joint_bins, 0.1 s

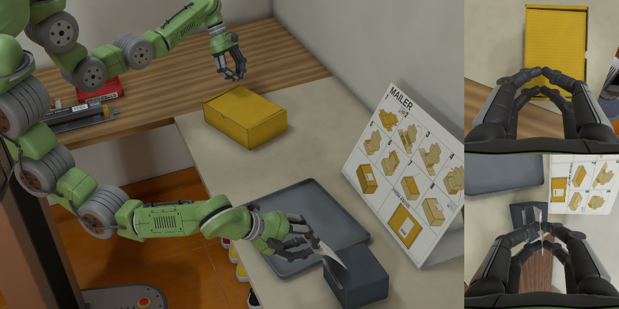R joints 30 8 40 64 62 -88 -18, 681 -373 168, 76 22 -62, 59 17 79, 0, tips 18 -7 145, 18 5 145, -18 7 146, -18 -5 145. L joints 40 20 56 29 77 -132 51, 560 446 149, 27 -38 -89, -81 -58 0, 0, tips 19 6 146, 18 -7 146, -18 -8 146, -18 5 146. Torso joints 710. Base. Camera 563 -1337 1134, -2 81 -59, 99 -5 -10

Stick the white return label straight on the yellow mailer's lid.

120 119 133 136 123 128 135 0 128 128 128 128 128 128 128 128 128 128 127 129 128 128 128 128 128 128 128 0 128 128 128 128 128 128 128 128 128 128 128 128 128 128 128 128
